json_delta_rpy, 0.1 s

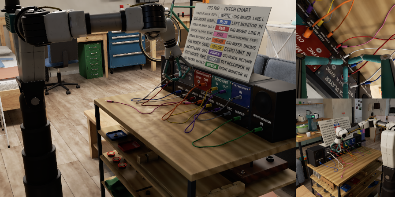R 715 -56 110, 32 0 -95, -37 92 -12, 16, tips 0 -15 167, 13 7 167, -13 7 167. Base. Camera -212 -1421 569, 45 84 -31, 88 -48 -2

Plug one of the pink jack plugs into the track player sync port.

{"arm": {"grip": 0.05, "index": {"index_x": -5.0, "index_y": -3.0, "index_z": -10.0}}}
